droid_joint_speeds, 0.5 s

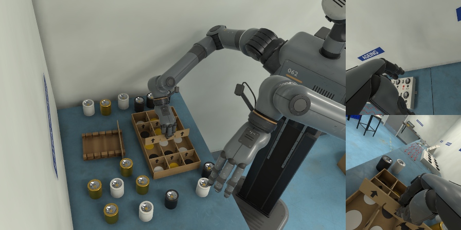R joints -37 56 15 113 101 -61 -75, 324 -410 106, 7 9 -99, 48 87 11, 0, tips 17 39 123, 24 54 125, 6 54 124, -14 43 57. L joints 101 42 -64 74 -107 87 -127, 620 -20 535, 0 0 -100, -100 0 0, 96, tips 17 13 122, 29 -106 123, 6 -107 125, -18 -107 121. Torso joints 785. Base. Camera 1102 118 1186, -58 -39 -71, -63 77 9

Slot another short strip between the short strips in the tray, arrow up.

[0.04, 0.02, -0.07, -0.03, -0.06, 0.03, 0.04, 1.00, 0.000, 0.000, 0.000, 0.000, 0.000, 0.000, 0.000, 0.000, 0.000, 0.000, 0.000, 0.000, 0.00, 0.00, 0.00, -0.01, 0.00, 0.00, 0.00, 0.00, 0.000, 0.000, 0.000, 0.000, 0.000, 0.000, 0.000, 0.000, 0.000, 0.000, 0.000, 0.000, 0.000, 0.000, 0.000, 0.000]
